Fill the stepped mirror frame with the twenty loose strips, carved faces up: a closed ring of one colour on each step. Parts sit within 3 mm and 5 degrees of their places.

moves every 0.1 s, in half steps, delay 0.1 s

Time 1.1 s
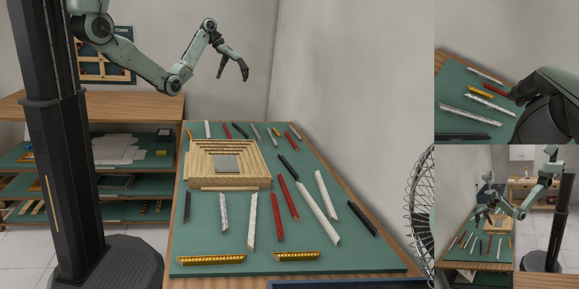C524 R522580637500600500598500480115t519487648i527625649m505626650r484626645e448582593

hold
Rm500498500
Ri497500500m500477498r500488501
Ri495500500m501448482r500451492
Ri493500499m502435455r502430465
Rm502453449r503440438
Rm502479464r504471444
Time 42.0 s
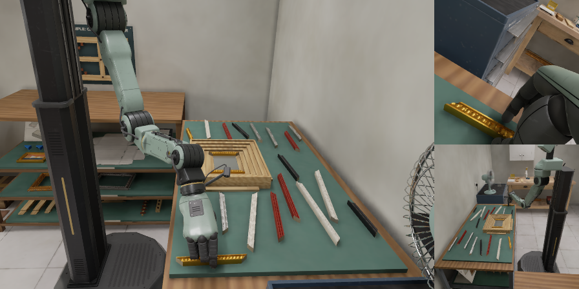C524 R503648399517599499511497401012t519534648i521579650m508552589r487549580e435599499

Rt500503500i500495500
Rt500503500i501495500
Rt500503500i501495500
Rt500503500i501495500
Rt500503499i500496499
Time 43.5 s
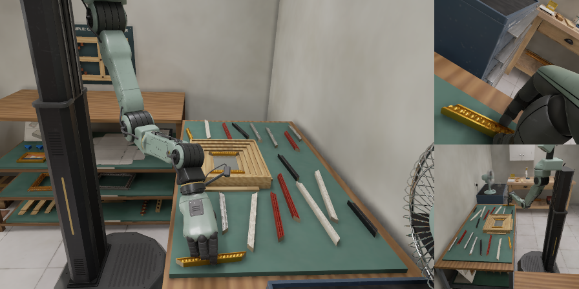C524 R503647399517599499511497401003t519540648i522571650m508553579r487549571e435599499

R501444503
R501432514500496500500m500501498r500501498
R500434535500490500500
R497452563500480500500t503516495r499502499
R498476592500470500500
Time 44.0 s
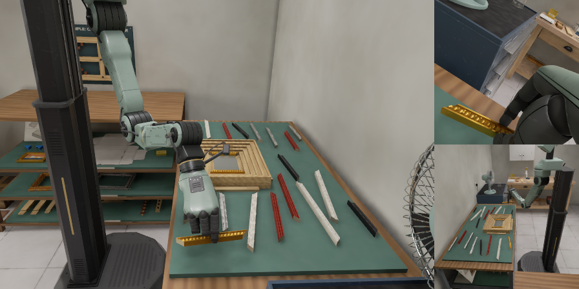C524 R503632404517598499516497401004t519540648i522571650m508554576r487551568e435599500

R497492613502464501500
R497498622502460501500
R497500625502458501500
R497502625503458499500
R497502625503458499500
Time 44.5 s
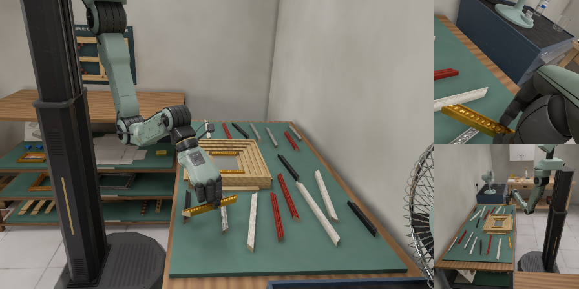C524 R502629436516599504549496413004t520539648i522571650m508554576r486552568e425609516

R497500625503460499500
R497500625502460501500
R497502625502458501500
R497502625503458499500
R499500626504460500500
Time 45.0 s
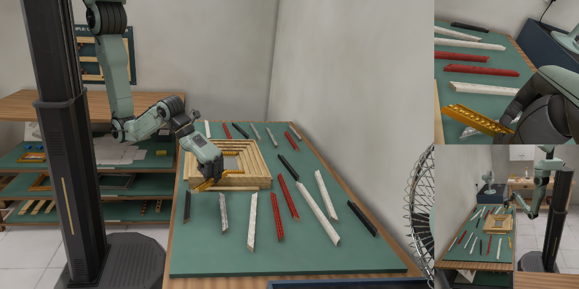C524 R501629470513599510578496437004t520539648i522571650m508554576r486552568e414614532

R499500626503460502500
R497500625502458501500
R497500625503458499500
R499500626503460499500
R497506625503460499500
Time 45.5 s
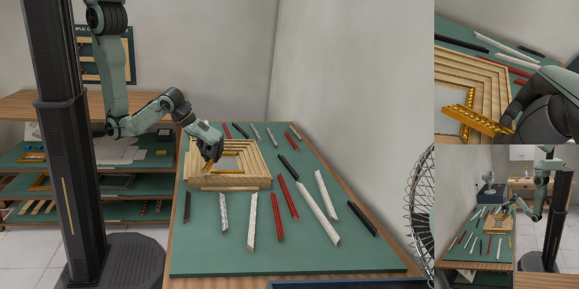C524 R500629504508599514596496471004t520539648i522571650m508554576r486552568e404616543

R498516620503460499500
R499528602504466500500
R498542576504474500500
R500542547503484499500
R498530522
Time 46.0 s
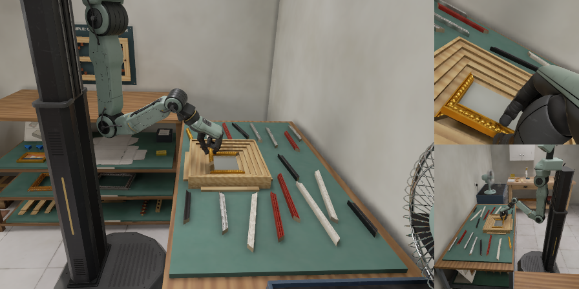C524 R499636531503599516600497501004t520539648i522571650m508554576r486552568e396616547

R500516507
hold
Rt504516495i502485495
hold
hold
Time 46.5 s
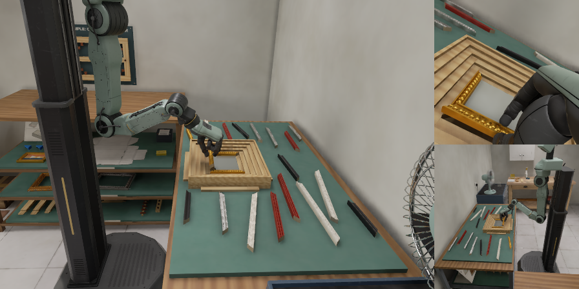C524 R499638533503598517600496502004t520539648i522571650m508554576r486552568e393615548

R500510500498500511500
R501518498498502520500
R503518499498502515500
R503518499500500507500
R503514499
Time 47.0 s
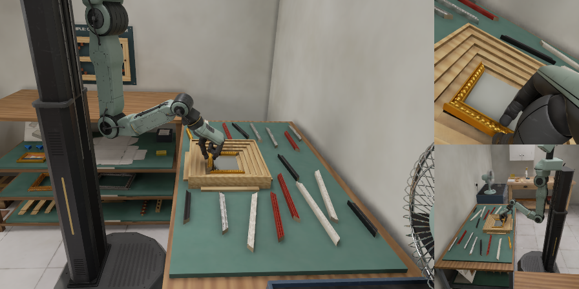C524 R499642532493599516600507501004t521540648i522571650m508554576r486552568e397616546

R504510500
R504508500
R504506500499500502500
R504504500
R504504500500500500500
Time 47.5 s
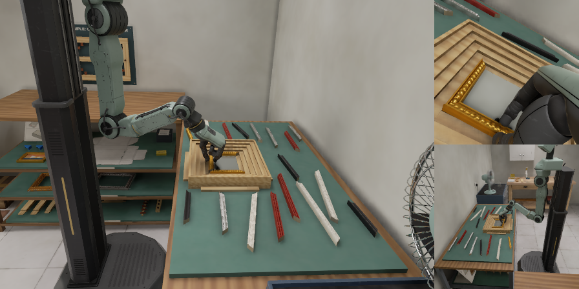C524 R500644532492598516600507501003t521540648i522571650m508554576r486552568e398616546

R503504499500500496500
R500502500501500491500
R498502499501500487500
R497500498501500487500
R498500499501500491500
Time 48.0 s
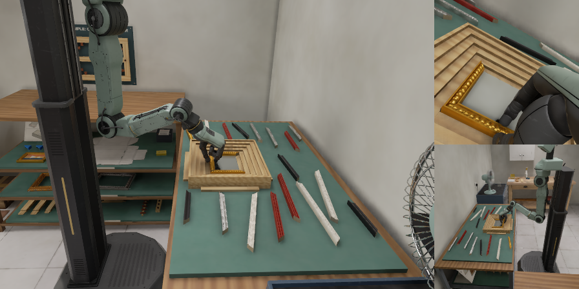C524 R501645532499599517600500502003t520540648i522571650m508554576r486552568e396616547

R499500502499500495500
R500500504499502497500
R500500504
R499500502
R498500499
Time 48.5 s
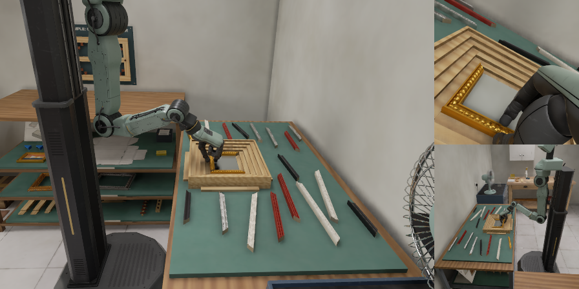C524 R500645533503599516600497501003t520540648i522571650m508554576r486552568e392615548

R499500497
hold
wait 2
Rt502508498i501492497
Rt500499500i500499500
Ri500501500
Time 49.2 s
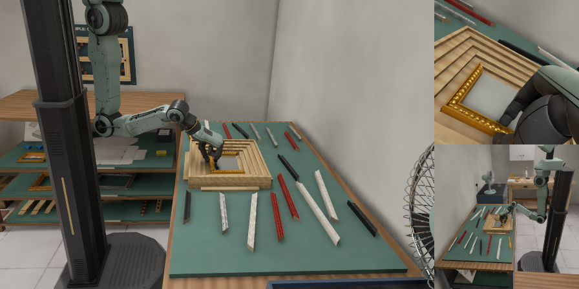C524 R500645532503599516600497501004t520540648i522571650m508554576r486552568e392615549

hold
Rt500499500i500501500
hold
Rt500496500i499504500
Rt501495500
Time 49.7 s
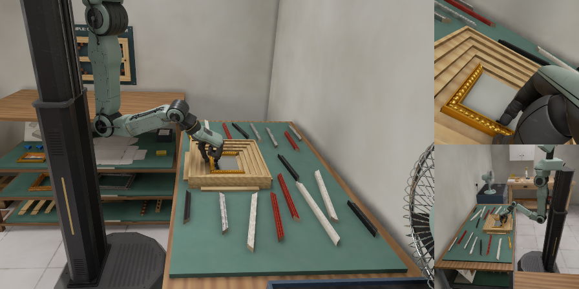C524 R500645532503599516600497501007t520537648i522574650m508554576r486552568e392615549

hold
Ri500501500
Rt500496500
R497498501
R497492501
R499486502t500496501
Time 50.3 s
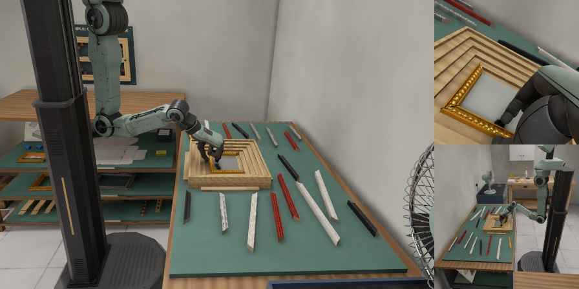C524 R500644532503599516600497501011t520535647i521577650m508554576r486552568e392615548

R500484500
R501486498t500501501i500501500m500498504r500498504
R501492498m500497505r501497507
R500496500i499502500m500500507r501497508
Rt499501500m500500505r500499507
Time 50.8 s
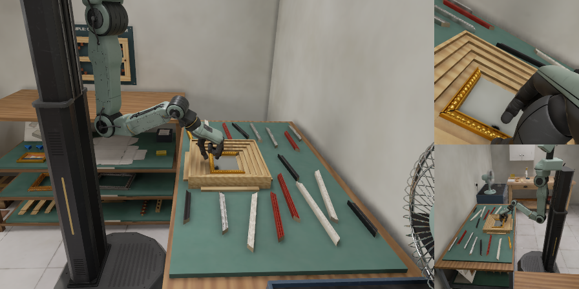C524 R500641532503599516600497501013t520533648i521578650m508551580r486549573e393615548

Rr500499505
Rm500500503r500500503
R500496504
R499484513500498500500m499500503r500500501
R498470538497496501500m499500503
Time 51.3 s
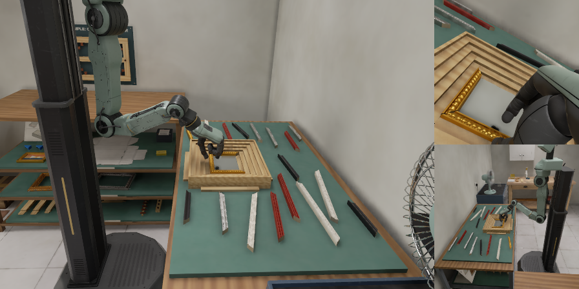C524 R500640533503599516600497501013t520533648i520579650m509552586r487549579e393615548

R495456570494496499500
R490460587493494500500m500501502
R487476588493494500500m500501502
R488490586496494500500
R484496584496494500500
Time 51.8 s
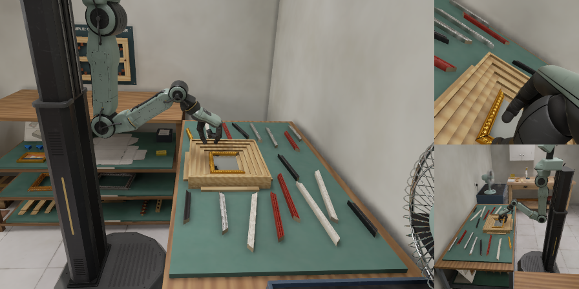C524 R498632553502599510600497506013t519533648i520579650m508552589r487548580e391615546

R479498581496494500500
R478498580496492500500
R478496580494492499500
R474496578494494499500
R471498576496494500500
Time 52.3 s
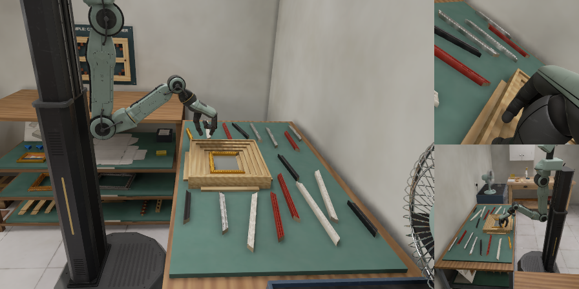C524 R492631575503600503599497512013t519533648i520579650m508553589r487548580e389615541

R469498575496494500500
R465498577496494500500
R462500578495494501500
R461500577493492500500
R456498576494492499500
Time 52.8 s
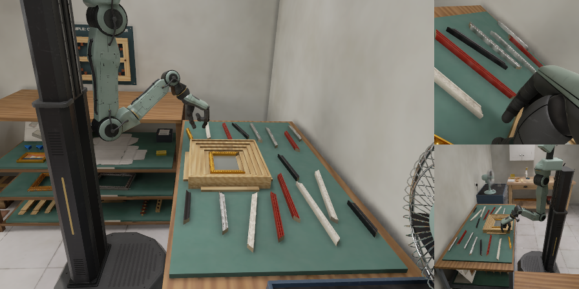C524 R482630596504600497598497518013t519533648i520579650m508553590r487548580e394615538

R452500576496494500500
R455510566496494500500
R463524554496494500500
R474528536
R489522514
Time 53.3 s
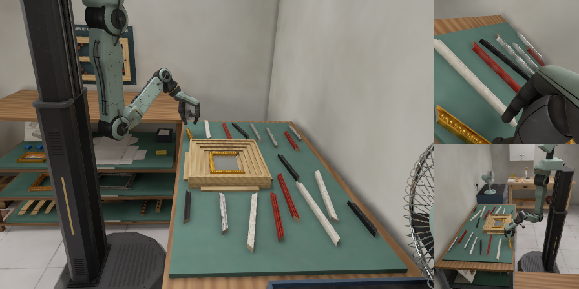C524 R471634614506599492597496523013t519533648i520579650m508553590r487548580e400616540

R498514503
hold
hold
R500502500
R501512498
R502524497
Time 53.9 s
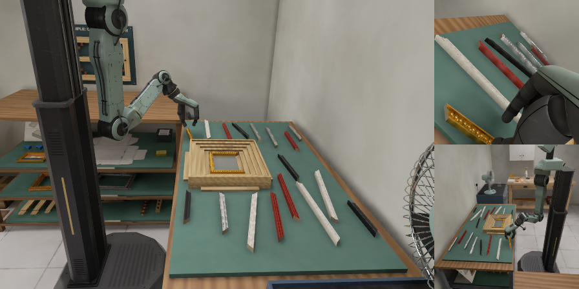C524 R470637615506600493597496523013t519533648i520579650m508553590r487548580e399616539

R502532497499500502500
R500534496
R501534498
R501530498
R501522498
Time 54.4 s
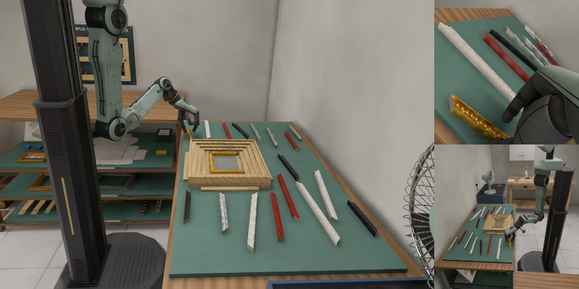C524 R470645614505600492597497523013t519533648i520579650m508553590r487548580e398615537

R500516500
hold
hold
hold
Rt500503500i501495500
Rt500504500i501494500
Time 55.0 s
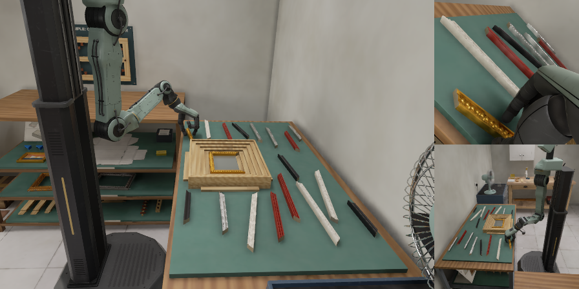C524 R470648614505600492597497523013t519533648i520579650m508553590r487548580e397615536

Rt500504500i501494500
Rt500504500i500494500
Rt500503500i500494500
Rt500499500i500498499
Rt500505498i501493497m500500499r500500499
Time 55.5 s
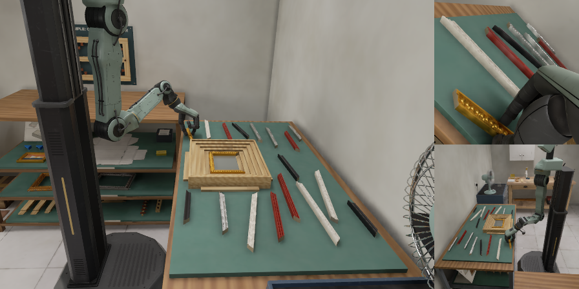C524 R470648614505600492597497523005t520538649i521572651m508553590r487548580e397615536

Rt501513496i502487495m500500496r500500496
Rt502519494i503484494
Rm500500496r500500496
Rt502517495m500500496r500500497
Rm500500496r500500497
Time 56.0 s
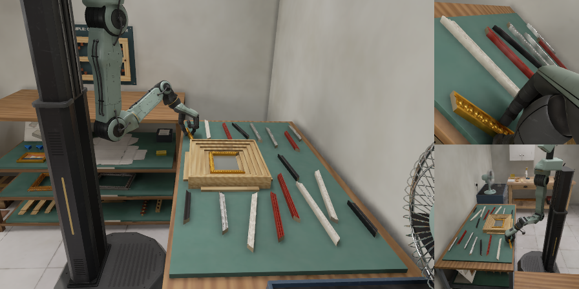C524 R470648614505600492597497523004t519539648i522570650m508553586r487548576e397615536

Rm500500496r500500497
Rm500500496r500501497
hold
R500494500m500500497r500501497
R500486500m500500497r500501497
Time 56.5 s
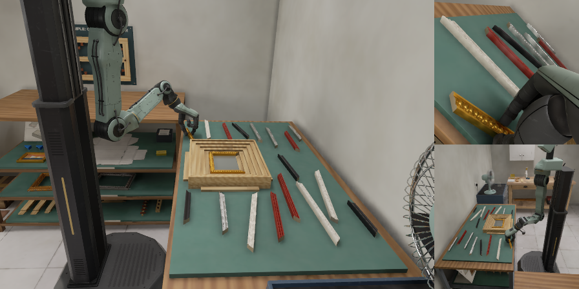C524 R470648614505600492597497523004t519539648i522570650m508553580r487549571e397615536

R501468498
R501444498t503516495m500501498r500502498
R508432491
R520434475500502500500
R535452453500504500500
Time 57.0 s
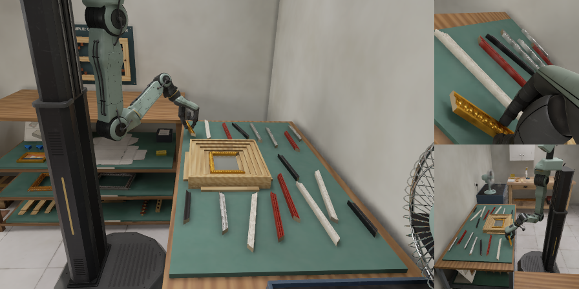C524 R471637613505600492597497523004t520539648i522570650m508554576r487551567e399616539

R553474431500506500500
R564490417498508499500
R565496415498508499500
R564498417498508499500
R564498417498508499500
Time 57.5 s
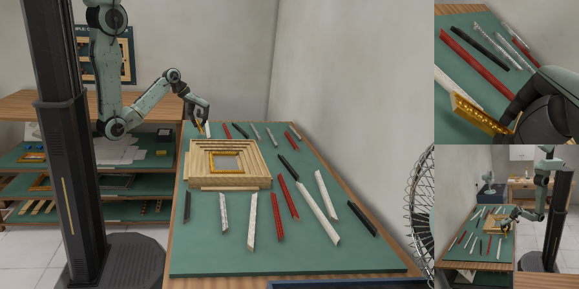C524 R485630595504600493598497518004t520539648i522570650m508554576r487552567e397616540

R565498415498508499500
R566498414498508499500
R567498412498508499500
R570498411498508499500
R571498410498508499500
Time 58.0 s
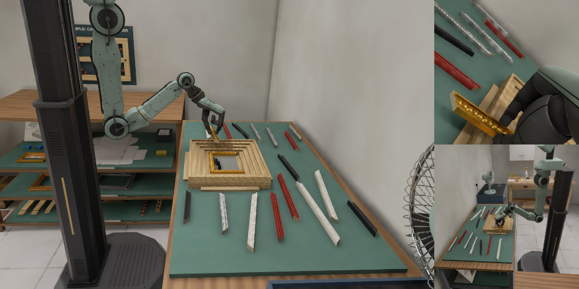C524 R503629571503600492599498511004t520539648i522570650m508554576r487552567e402616544

R572498408498508499500
R572500408498510499500
R568508410498510499500
R564518417498508499500
R550532437498506499500
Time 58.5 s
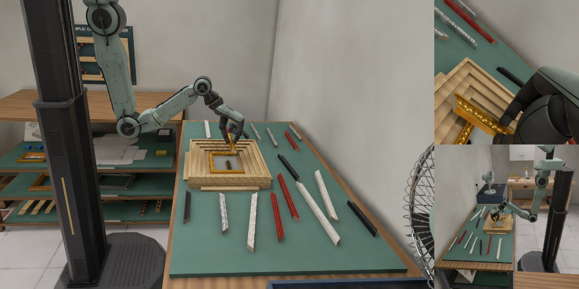C524 R523629546502600492600498503004t520539648i522570650m508554576r487552567e417615545

R535542458
R518536478499502497500
R506524494
R500512500
hold
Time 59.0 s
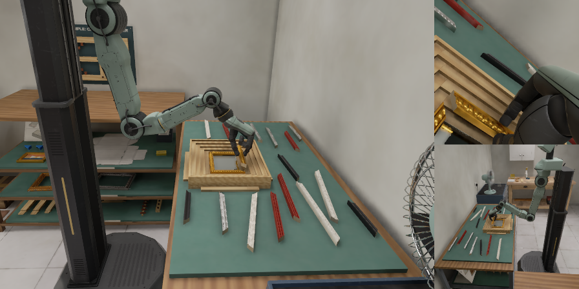C524 R531638535502600492600498500004t520539648i522570650m508554576r487552567e421614543

hold
R499510502499500490500
R499518502500498481500
R496520502500498484500
R497518501501500491500
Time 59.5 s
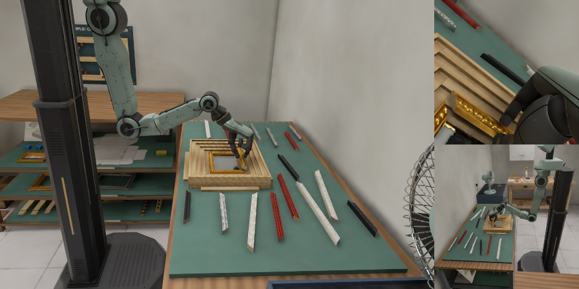C524 R531640535509599491600491501004t520539648i522570650m508554576r487552567e415615543

R497516501
R496514500
R496510500
R496504500t504517495i502485495
R496502500
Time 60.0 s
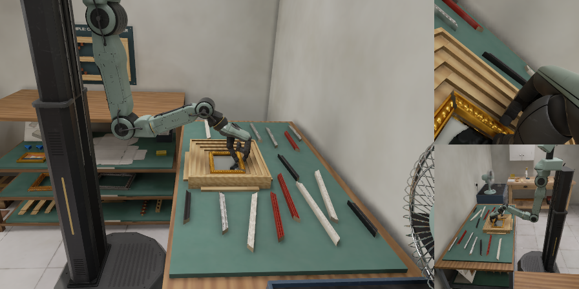C524 R530644535513599491599487500004t520539648i522570650m508554576r487552567e411615544

R496502500
R496504500500500504500
R497504501499500509500
R501502503498500511500
R502502504499500513500
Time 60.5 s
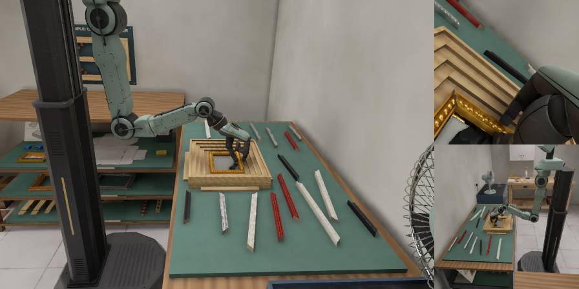C524 R529644535510599491599490501003t520540648i522571650m508554576r487552567e412615544

R502502501
R501502498499500506500
R500502496
hold
R501502498
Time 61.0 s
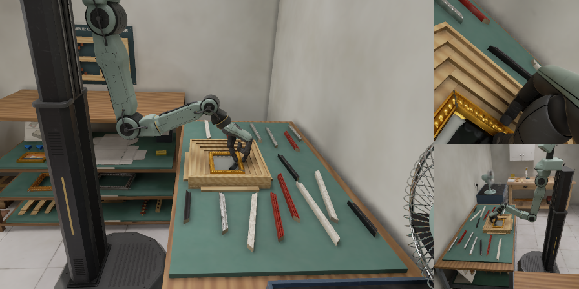C524 R530645535503599490600497501003t520540648i522571650m508554576r487552567e416615543

hold
R502502501
hold
hold
R500500500
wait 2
